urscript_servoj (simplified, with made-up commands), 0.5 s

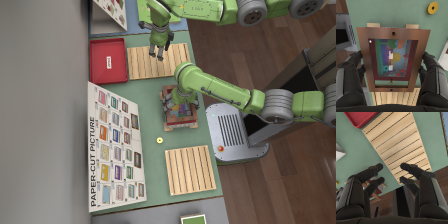R joints 2 -4 70 36 135 126 -108, 543 -218 159, 0 0 -100, -49 -87 0, 37, tips 18 -27 146, 18 26 146, -18 26 147, -18 -27 147. L joints -24 2 34 67 134 129 -21, 482 15 90, 0 0 -100, 100 1 0, 125, tips 19 73 147, 18 -69 147, -18 -69 147, -18 72 147. Torso joints 806. Base. Camera 621 342 941, -9 -34 -94, -99 13 5
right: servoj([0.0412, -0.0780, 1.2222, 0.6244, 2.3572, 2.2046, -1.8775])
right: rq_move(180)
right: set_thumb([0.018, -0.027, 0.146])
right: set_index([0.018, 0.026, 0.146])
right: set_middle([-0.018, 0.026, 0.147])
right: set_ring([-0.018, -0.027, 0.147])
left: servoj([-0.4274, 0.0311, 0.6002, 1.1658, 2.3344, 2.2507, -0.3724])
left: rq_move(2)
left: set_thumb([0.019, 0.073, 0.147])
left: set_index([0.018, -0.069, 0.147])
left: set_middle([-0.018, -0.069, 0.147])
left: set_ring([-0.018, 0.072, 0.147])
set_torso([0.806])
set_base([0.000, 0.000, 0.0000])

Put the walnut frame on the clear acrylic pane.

right: rq_move(181)
right: set_thumb([0.018, -0.026, 0.146])
right: set_ring([-0.018, -0.026, 0.147])
left: servoj([-0.4336, 0.0408, 0.5637, 1.1577, 2.3530, 2.1991, -0.3362])
left: rq_move(32)
left: set_thumb([0.019, 0.055, 0.151])
left: set_index([0.018, -0.039, 0.151])
left: set_middle([-0.018, -0.039, 0.151])
left: set_ring([-0.018, 0.042, 0.152])
set_base([0.000, 0.000, 0.0002])
